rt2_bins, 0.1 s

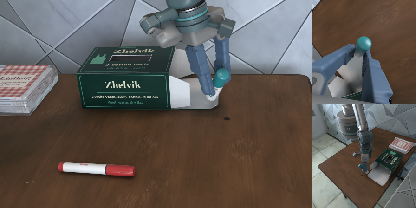R 723 140 70, 19 -10 -98, -98 0 -19, 24. Camera 255 -423 443, 45 75 -48, 83 -55 -8

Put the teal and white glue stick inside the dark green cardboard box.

0 133 133 127 140 127 119 227
